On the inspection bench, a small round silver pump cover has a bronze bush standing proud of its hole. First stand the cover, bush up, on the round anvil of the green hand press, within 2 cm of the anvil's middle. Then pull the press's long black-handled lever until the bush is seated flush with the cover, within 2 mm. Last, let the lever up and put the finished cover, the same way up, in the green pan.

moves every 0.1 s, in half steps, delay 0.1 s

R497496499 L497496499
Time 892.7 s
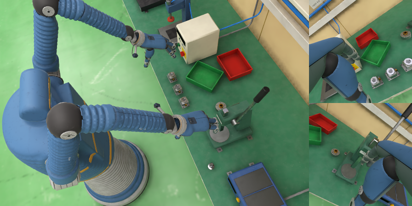C561 R509803369500600500594500534154t526483696i537667699m507668700r478668694e407659326 L464808491500600500406500466154t526517696i537333698m507332700r478331694e362660461

Li499500500m500503500
Li496500500m500531498r500517502
Li493500499m501570477r500566490
Li491500499m503587440r502594454
R497498499 Lm503563432r504581417
Lm503528451r504538425
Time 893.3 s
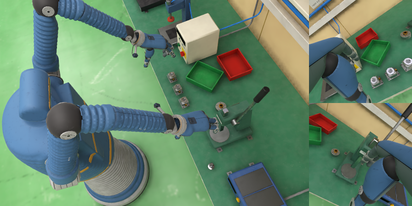C561 R509802369500600500594500534154t526483696i537667699m507668700r478668694e407659326 L464808491500600500406500466117t526518696i529333698m509416659r479415667e362660461

hold
Lm500502490r500500488
Lm500500492
L497498499
R504488494504502501500t500507502i500493501m500493500r500493500 L506502493499498498500t500493502i500515502
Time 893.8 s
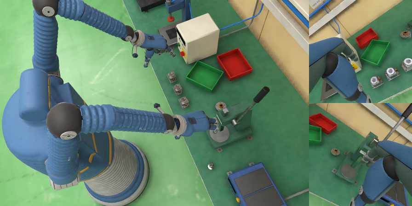C561 R509803369500600500594500534154t526483696i537667699m507668700r478668694e407659326 L465808491500600500406500466110t526518696i527333697m511430621r481436607e362660461

R514470480510504505500t500511502i500489501m500488500r500488500 L524510483497496497500t500488502i500519502
R531448463521506510500t500511501i500488501m500488500r500488500 L548522470494492496500i500517501
R548426444531508514500t500512500i500488500m500488500r500488500 L573532454489490493500t500488500i500512500
R560410431540510517500t500510500i500488500m500488500r500488500 L589542442488488491500t500490499i500506500
R566402423544512520500t500511500i500490500m500489500r500489500e543538310 L598546436486486490500t500490499i500504500
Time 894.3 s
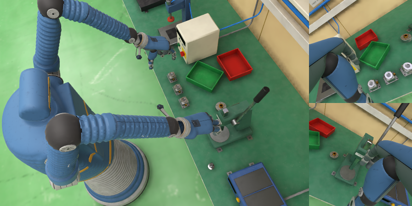C561 R514795365495599511595502531128t527498698i537650700m507652700r478652694e411659304 L473812486502600496407500462084t527502698i527356700m511430619r481436607e371665459

R566398423545512520500t500506500i500498500m500498500r500494500e541550325 L602548435487486488500t500499500i500503500
R565400427545514520500t500501500i500499500m500498500r500498500 L602548435487484488500t500491501i500511501m500500497r500500497
R567402437545514520500t500502500i500498500m500498500r500499500 L601548440487484488500t500496500i499500500m500500501r500500499
R570410447545514520500t500513501i500491501m500494500 L601548438484484487500m500500501
R577420461544514520500t500502500i500499500m500499500 L601548440484484487500
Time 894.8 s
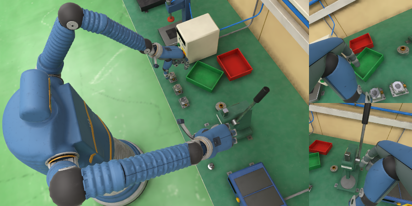C561 R527774352483589542597508524112t527506698i537643700m507644700r478644694e417669273 L495823472508599486412501452069t527491698i527362700m511430619r481436605e388678452

R585430475544514520500t500510500i500495500m500497500 L603550437486484486500i500498500r500500501
R592438494545514518500t500494499i500504499m500501500 L603550439486484486500
R599448509545514518500 L603550437486484486500
R604458524545514518500 L601548438486484486500
R610466539545516518500 L601548438486484486500
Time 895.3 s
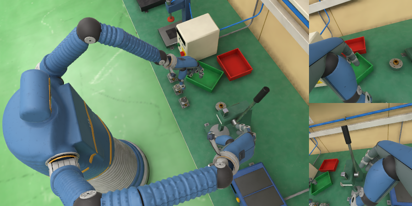C561 R546760350475569568597516519108t527508698i537642700m507642700r478644694e432684264 L517834459517596477418501443072t527492698i526358700m511430620r481436606e403693443

R599476545540514515500 L588542444489486487500
R571484536529512511500 L561528458492490490500
R541490524519510506500 L534514477497494491500
R519490517513508502500 L517502488497496492500
R512488515511508500500 L510500492
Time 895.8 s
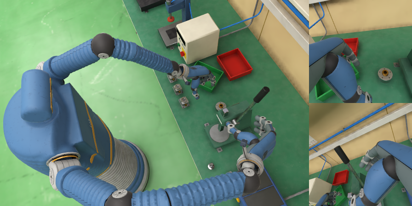C561 R563756356473550582596522518110t527507698i537642700m507643700r478644694e444696267 L533841449523593472423501437072t527492698i526358700m511430620r481436606e410704436

R512494515507506502500 L510504492499498496500
R516496513507504502500 L512508493499498496500
R517496513507504502500 L514506493497498497500
R515496512507502502500 L514504493
R512494510507504502500 L512502493497498499500
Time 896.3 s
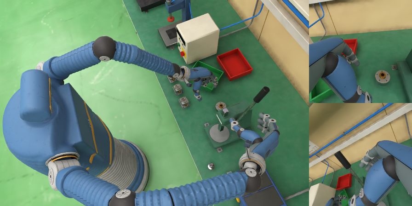C561 R567755359475545586596523516110t527507698i537642700m507643700r478644694e447699268 L536842447526592471423501436072t527492698i526358700m511430620r481436606e411708435

R512492510505504502500 L510502492497498499500
R512492510505504502500 L510502492499496496500
R512492510506502504500 L511504494499496496500
R512492510507502502500 L513504495e515536495
R514494510508502504500 L512506493497498497500e518536502
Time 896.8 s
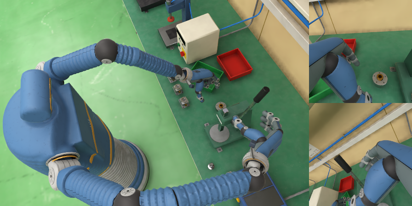C561 R570754361475541588596524516110t527507698i537642700m507643700r478644694e449702270 L539844445527591470425501434072t527492698i526358700m511430620r481436606e413711433

R517494511508504504500 L514506491e518538504
R517492513510504503500 L514510491497496499500e518540502
R518494515508504504500 L514508491497496499500e517540500
R519492512510504503500 L514506491497496497500e518540502
R519492512510504503500 L514510491e518542504
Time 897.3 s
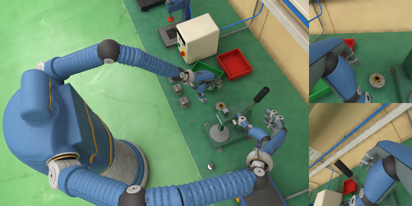C561 R574753363475535590595526516110t527507698i537642700m507643700r478644694e453706273 L543845443529591469426501433072t527492698i526358700m511430620r481436606e414713437

R519492512510504503500 L510514488497498497500e519542510
R517494513508504504500 L509512488e517538524
R517494513508504504500 L509508490499496496500
R519490517510504503500 L509510490497496497500
R528490519512504504500 L518512485494494496500e520550554
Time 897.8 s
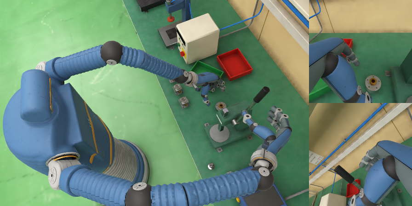C561 R579752365476529593595528516110t527507698i537642700m507643700r478644694e457711276 L547848440530590468427500431072t527492698i526358700m511430620r481436606e416718438

R533490520513504506500 L521514482e522556560
R524494514510504505500 L515512488e518550555
L506504493497498497500e514538538
Le511528524
hold
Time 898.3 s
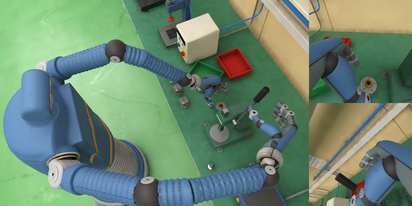C561 R585751368477522595594530516110t527507698i537642700m507643700r478644694e460716280 L552850438532589467429500429072t527492698i526358700m511430620r481436606e418722444

hold
L497516492t499497500i500501500e514544527
L502534489t499489500i500510500e518562538
L506552483t500488500i500512500e523582545
L510558481t500495500e523592540
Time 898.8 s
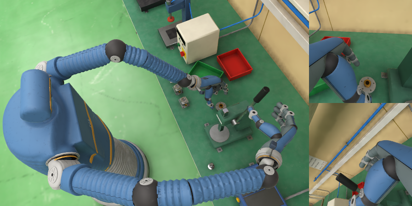C561 R585751368478522595594529515110t527507698i537642700m507643700r478644694e460716280 L553853436532589467429500430063t526486698i526364700m511430620r481436606e420727447

L509558484t500496500e521596541
L505554485t500495500i500505500m500500499r500500499e517592536
L503546490t500498500i500501500m500499500r501500500e514586533
L500536494t501495500i501506500m500500499r500500499e510572522
L497522499t500501500i500498500m500500501r500500501e507556514
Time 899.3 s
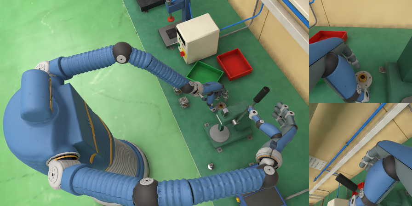C561 R585751368478522595594529515110t527507698i537642700m507643700r478644694e460715279 L555865433532589467429500429052t526479698i526372700m511430619r482436606e422740453

Le505540507
L494500500
hold
hold
hold
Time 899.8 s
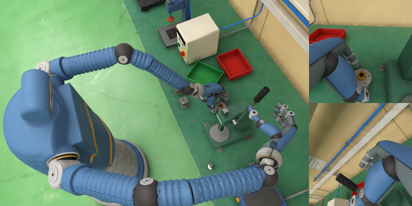C561 R585751368478522595594529516110t527507698i537642700m507643700r478644694e460716279 L556867433533588467429500429053t527479698i526371700m511430620r482436607e423742454

L494496502t500491500i500508500
Lt500487500i500512500
L494494502i500512500
Lt500502500i501512500
Lt500497499i501506499m500500498r500500498
Lt501484497i502516497m500501495r500500495
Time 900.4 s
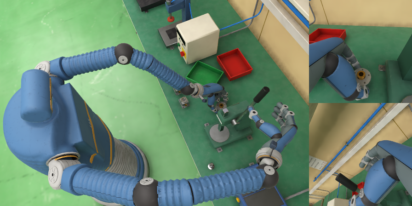C561 R585751368478522595594529516110t527507698i537642700m507643700r478644694e460716280 L556867433533588467429500429040t526472698i527383700m511430620r482436607e423742454

Lt502469494i503523494m500501495
Li503524494m500501495r500500495
Lt503467493i504529493m500500495r500500495
Lt504468494m500500495
L490484502m500500495r500499495
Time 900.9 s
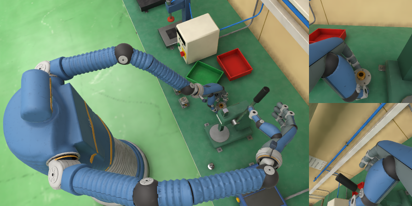C561 R585751368478522595594529516110t527507698i537642700m507643700r478644694e460716279 L556867433533588467429500429036t526469697i527384699m511431612r482435599e423742454

L489464504m500500495r500499496
L484440502m500500495r500499496
L475418496500504500500m500500495r500499496
L460422472500508500500
L450446444500512500500m500498497r500498497e490462508
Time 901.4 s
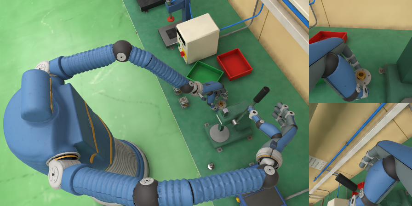C561 R585751368477522595594529516110t527507698i537642700m507643700r478644694e460716279 L554858433533588467429500430036t526469698i527384699m511431604r482434593e420731455

R494496500 L439474416501516502500e495484510
L436496402501518502500e499500504
L436502400498518501500m500499499r500499499
L437504404498518501500
L444506416497516503500
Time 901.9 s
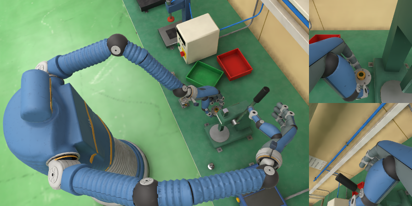C561 R585751368477522595594529516110t527507698i537642700m507643700r478644694e460716280 L543854415530588464422501438037t526469698i527384699m511428602r482432590e418725455

L455504435499512503500
L468502459499508503500
L480500480
hold
hold
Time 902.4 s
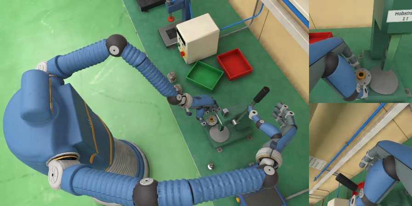C561 R585751368478522595594529516110t527507698i537642700m507643700r478644694e460716280 L537855404527589463418501443037t526469698i527384699m511428601r481431590e418724453

L494496502498502501500
hold
hold
L505496483e511530490
L517496466e517548488
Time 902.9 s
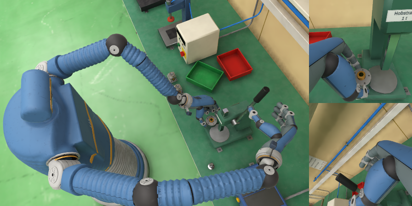C561 R585751368478522595594529515110t527507698i537642700m507643700r478644694e460716280 L537855404526588462417500444037t526469698i527384699m511428601r481431590e418724454

L528498449e522566484
L533498443e523574481
L533498443e520572473
L530496449e518570474
L526498454e517574481
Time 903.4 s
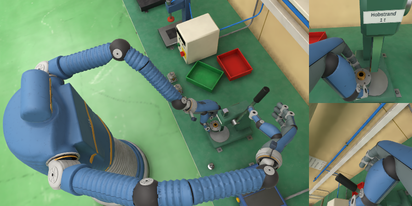C561 R585751368478522595594529515110t527507698i537642700m507643700r478644694e460715279 L543856393525589462417499444037t526469698i527384699m511428601r481431590e421734451

L520500463t505468493e517572481
L513508476
L507512489
L499508496
hold
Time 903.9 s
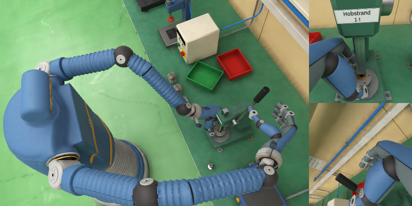C561 R585751368478522595594529515110t527507698i537642700m507643700r478644694e460716280 L548858387526589462417500444037t527469698i527384699m511428601r481431590e423741449

hold
L494496502
hold
hold
R486500524t500509500i500491500m500492500r500492500 L496498501t502484498i502515498
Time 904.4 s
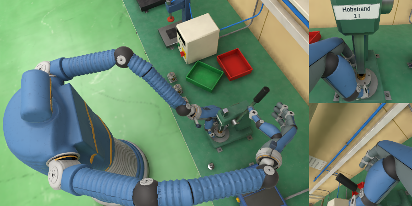C561 R585751368478522595594529516110t527507698i537642700m507643700r478644694e460716280 L548858387526588461417500444037t527469698i527384699m511428601r481431590e423741449

R475504548t500513500i500487500m500488500r500488500 L493496505t499500500i500501500
R464508571i500487500m500488500r500488500 L483494519t500502500i500499500
R462508578t500511500i500488500m500488500r500488500 L473490536t500503500i500498500
R466506570t500510500i500488500m500488500r500488500 L460482555t500503500i500497500
R471506555t500509500i500488500m500488500r500488500 L452472567t500507500i500492500m500501504r500502504
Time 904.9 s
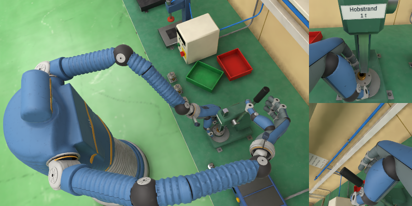C561 R580753380478522595594529516075t527524698i537624700m507625700r478626694e458712280 L545857391527588462418501443042t527472698i527381700m511428601r481431590e422738453

R480502533t500509500i500488500m500488500r500488500 L448462572t500513500i500486500m500502511r500503509
Rt500509500i500488500m500488500r500488500 L449454570t500510500i500489500m500503512r500503512
Rt499509500i500488500m500488500r500488500 L455456559m500501511r500502510
Rt499510500i500495500m500495500r500495500 L465464545t500501500m500499508r500501507
Rt500510500i500495500m500495500r500495500 L476478528m500499505r500500504
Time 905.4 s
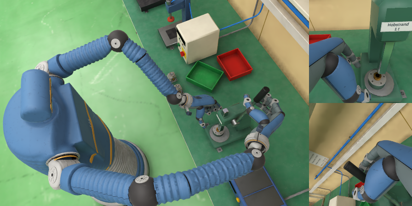C561 R578754384478522595594529516044t526537698i537606700m507607700r478608694e458711281 L536849404528588461418501443059t527484698i527368700m511431616r482436603e417726465

Rt500501500i500498500m500498500r500497500 Lm500499503r500500503
Rt501509498i500491499m500494499
Rt500501500i500499500m500499500r500498500 Lm500500501
Rt501511498i500496499m500498499
Rt501517496i500492497m500496498r500494500
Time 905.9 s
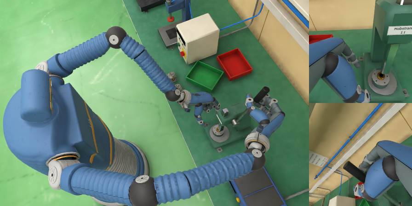C561 R578754384478522595594529516031t527545697i537602699m507603699r478605694e458711281 L535848405527588461417500444059t527484698i527368700m511430619r482436606e416725467

Rt501519495i500491497m500494498r499500500
Rt499494502i500504501m500502501r500501500 L496496501
R494492500t499487504i500506502 L494494502
R491490499t498485504i500507502m500505502 L492494503
Rt500495501i500502500
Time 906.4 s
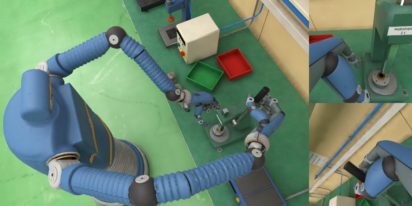C561 R578754384478522595594529515032t526546698i537604700m507604699r478605694e458710280 L535848405526588461417500444059t527484698i527368700m511430620r482436606e416724467

hold
Rt500502500i500499500m500499500
hold
Rt500501500 L494496502
hold
Lt500501501i500496501m500500503
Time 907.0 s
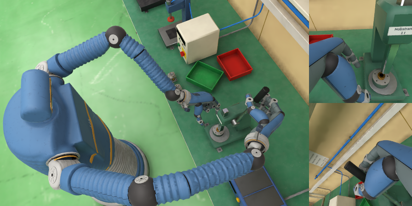C561 R577753384478522595594529515032t526546698i537604700m507604700r478605694e458710280 L535848406526588461417500444059t527484698i527368700m511430620r482436606e416724467

Lt500510501i503488501m499497524r500502512
L496498501t500520501i506475501m497478556r499497545
R496496499 Lt500525500i508473499m496429573r496451581
Lt501519499i508484499m497410554r495409573
Lt500515497i505490497m499426522r497409540
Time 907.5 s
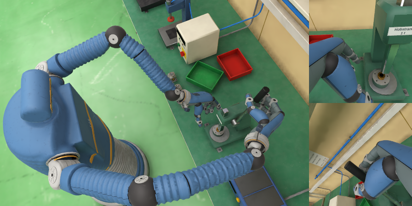C561 R577753384478522595594529515032t526546698i537604700m507604700r478605694e458710280 L535848406526588461417500444117t526507699i534339700m507388691r479416674e416724467

Lm500467503r501446507
Lm500488499r501475498
Lr501487498
Lr500492499
hold
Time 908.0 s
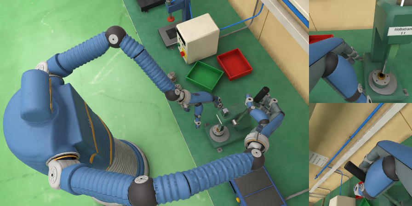C561 R577753384478522595594529515032t526546698i537604700m507604700r478605694e458710280 L535848406527588461417500444154t527517696i537332698m507333700r478333694e416724467

hold
hold
Rm500500499
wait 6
Rm499499500
hold
hold
hold
Rm501500501
hold
Rm501500500
hold
hold
hold
hold
hold
R489494498501500497500 L480476497496504495500
R479494495504500492500m499500500 L464454494493510492500
R466490489506500487500 L441426490488518485500
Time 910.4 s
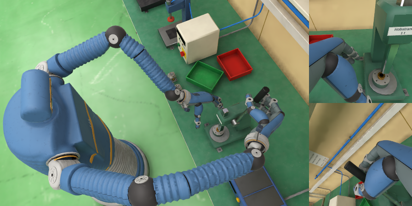C561 R577753384478522595594529516032t526546698i537604700m507604700r478605694e457710279 L534846405527588460417501444154t527517696i537332698m506332700r478331694e415722470

R454486485506498483500 L424408485486524484500e461484608
R444484482508496480500i500497499 L415398482482528481500e450490625
R439484480509492478500i500496499m501498499 L412394481480530482500e445502629
R439488480511490477500i500496499 L411394479480532482500
R442490481511490477500i500496499 L413392478479532482500
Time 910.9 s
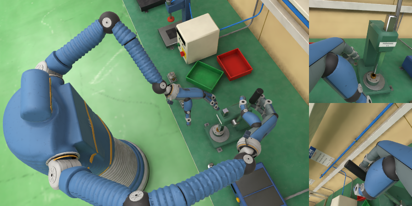C561 R568752381478520596597515519033t526546698i537606700m507604700r478605694e453713264 L519827401532580448410509458154t526518696i537332698m507332700r478331694e404719495

R444494480511488477500 L413392478479532482500
R446496479511488477500i499496499 L414390480478532480500
R446498479511488477500 L414390480480534480500
R446500481509488478500m500499500 L414390480480534480500
R446502481508488476500r500499499 L414390480480534480500e439554588
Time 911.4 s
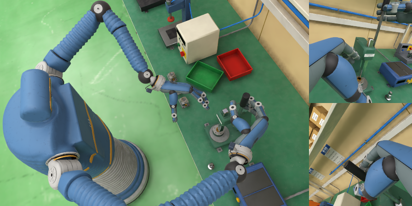C561 R558751377475518595597497526032t526546698i537604700m507604699r478605694e450722251 L502804396530568433405519476154t526518696i537332698m507332700r478331694e390722516

R446504481508488476500 L416390480478532480500e441562583
R446506481508488476500 L416390480478532480500e445566576
R446510481509490478500i501497500 L416390480480532480500e448568568
R446512481508490476500 L416390480479532478500e454572560
R449514482508490476500r499499500 L419388476479532478500e463578550
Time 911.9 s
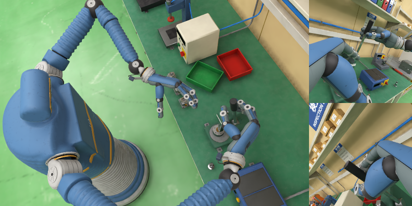C561 R547753373471518594592479532031t526546698i537603700m507603699r478605693e447731242 L485782390523555420405531494154t526518696i537332698m507332700r478331694e377731531

R449514482508488476500i500498499 L427388469477532478500
R451518484506488476500i500499499m500501500 L437386457477532478500
R451518484506488476500 L461390440479530478500
R451520484504490477500r501498500 L486396420480528480500
R452524486504490477500i499500500 L516410405483524483500
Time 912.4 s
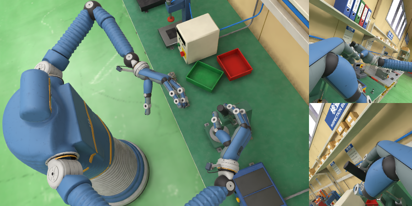C561 R538757370468519593585462537032t526546698i537603699m507604699r477605693e445739237 L472759381512542410411545509154t526518696i537332698m507332700r478331694e377742534

R454524485504490475500r501498500 L538424395484522485500
R459524487504490477500 L554438391484516487500
R462522488503490480500 L564446389485512488500
R464522490504492482500 L567450392486510490500
R465522492502492482500 L565454398488508491500
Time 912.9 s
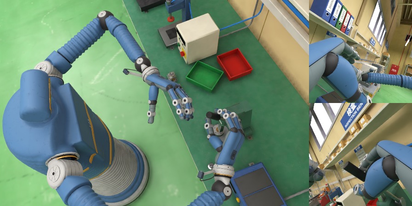C561 R530763367466522591575447541032t526546698i536603699m507604699r478605694e444744234 L481745359501534406418554519154t526518696i537332698m507332700r478331694e397751517

R465522492502494482500i501500500 L552462415489504493500
R468522493504496482500 L538476435492502495500
R468524493506498481500i500501500r500497499 L522520462494498489500
R468526495506498481500 L512564485499496485500
R470524494505498483500 L511600500502496482500
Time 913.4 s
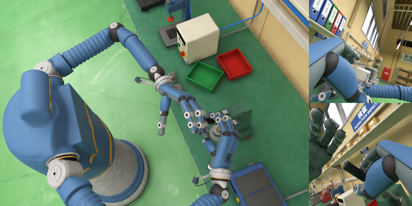C561 R524768364467524591565436541032t526546698i537603699m507604699r478605694e442749232 L490741344498531405423560521154t526518696i537332698m507332700r478331694e407760504

R475522494505498485500 L516608509503496484500
R479518495504498488500 L518602508502498487500
R481518494505498490500 L513590506502500489500
R479520495505498490500 L497576503502500489500
R478522493505500490500 L483564500503500490500
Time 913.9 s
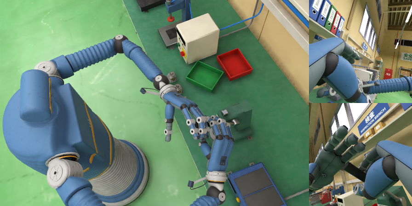C561 R520773363469524592558428538032t526546698i537604699m507604699r478604694e442752231 L494762345503533406429567522154t526518696i537332698m507332700r478331694e406783501

R475526494503500490500 L469560496503500490500
R472532493503500490500m500499500 L462558495505500490500
R469538492501498491500i500497500r501493499 L461554493505500490500
R469540490502498493500i500495500r501491498 L464548490504500492500
R476532492i500493499m500497499r501489497 L472538489
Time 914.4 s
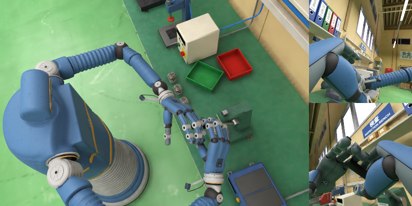C561 R516778362471524593551422536036t526546698i537610701m507606700r478611695e441755230 L490774345506535407435573523154t526518696i537332698m507332700r478326692e403793502

R482526492i500490498m500496499r501487497 Lr500508503
R484520491i500487498r501485496 L481518488
Ri500485498m501494499r501483496 Lr500512505
Ri500483497m501494498r501482495 Lr501513505
Ri500481496m501493498r501480494 Lr501515506
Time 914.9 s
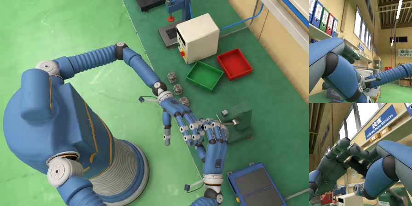C561 R515779362470523593549421536038t526546698i537613701m507607701r478612696e442756230 L489776345507538408438574525154t526518696i537332698m507332700r477322690e403793502

Ri500479496r501479494 Lr501517506
Ri500478496m501493498r501478493 Lr501518507
R484518491i500478495m501493497r501477493 L480514486r502519507
R485520493i500478495r501477492 L481514488r502520507
Ri499477494r501477492 Lr502520507
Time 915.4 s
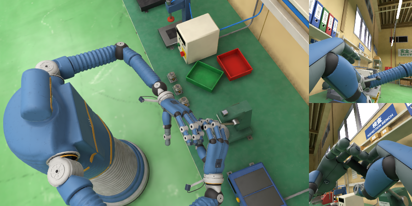C561 R515779362470524592549421536035t526546698i537609701m507604700r478609695e442755231 L489776346507538408438574525154t526518696i537332698m507332700r478327692e403793502

R484520491r502477492 Lr501520507
Ri499478494r502477492 Lr501519506
Ri500478494r502477491 Lr501519506
Ri500478495r502476491 Lr502519506
Ri499478495m501497499
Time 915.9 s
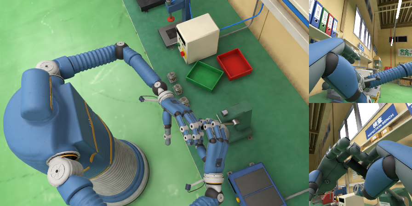C561 R515779363469524592549421537032t526546698i537606699m507602699r478607694e442755231 L489776346507538408438574526154t526517696i537332698m507332700r477331693e403793502

Ri499478495
R483522487i499478494r501476491
Rm501498500 Lr502518505
Ri499478494m500499500
Ri499478494
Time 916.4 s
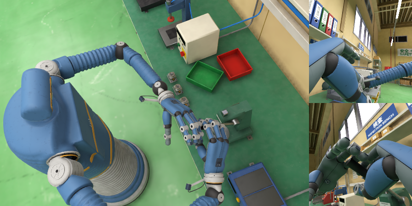C561 R515779363469524592549421537032t526546698i537604700m508602699r477606694e442755231 L489776346507538408438574526154t526517696i537332698m507332700r478332694e403792502

Rm500499499
Rr503476491
Rm500500499
Lr502517504
hold
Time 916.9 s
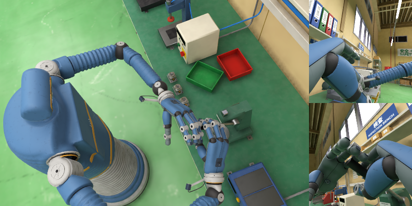C561 R515779363469524592549421537032t526546698i537604700m507603699r478605694e442755231 L489776346507538408438574526154t526517696i537332698m507332700r478332694e403792502

hold
R477538483499508498500 L465544481494500502500r501514504
R467556480502508493500i500477494m500500501 L453572477497500497500
R462572478505506485500i500477494 L445600473500500489500r501514505
R459586476508506480500 L445616471502498487500
